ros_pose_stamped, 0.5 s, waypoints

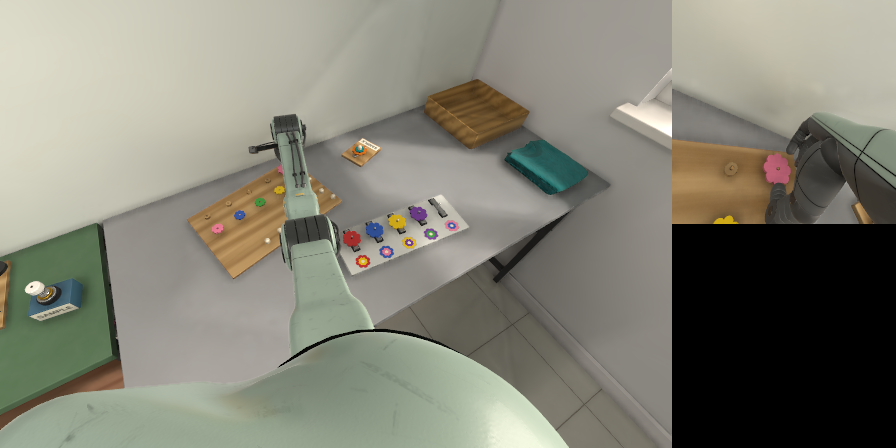R 716 491 36, 0 0 -100, 80 59 -1, 32, tips 21 21 132, 21 92 134, 8 53 90, -13 49 80. Base. Head 24 54. Camera 97 30 741, 54 24 -81, 41 -91 0
pose: {position: {x: 0.7155, y: 0.4915, z: 0.0361}, orientation: {x: -0.451, y: -0.893, z: 0.002, w: 0.001}}
gripper: {position: 0.0324}
thumb: {thumb_x: 0.0207, thumb_y: 0.0207, thumb_z: 0.1318}
index: {index_x: 0.0211, index_y: 0.0918, index_z: 0.1337}
middle: {middle_x: 0.0080, middle_y: 0.0526, middle_z: 0.0897}
ring: {ring_x: -0.0134, ring_y: 0.0485, ring_z: 0.0797}
base: {forward: 0.0000, left: 0.0000, turn_left: 0.000}
head: {pan: 0.420, tilt: 0.944}

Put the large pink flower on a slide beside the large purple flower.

pose: {position: {x: 0.7178, y: 0.4943, z: 0.0169}, orientation: {x: -0.451, y: -0.893, z: -0.001, w: -0.001}}
thumb: {thumb_x: 0.0207, thumb_y: 0.0205, thumb_z: 0.1319}
index: {index_x: 0.0208, index_y: 0.0917, index_z: 0.1337}
middle: {middle_x: 0.0080, middle_y: 0.0526, middle_z: 0.0899}
ring: {ring_x: -0.0134, ring_y: 0.0485, ring_z: 0.0799}
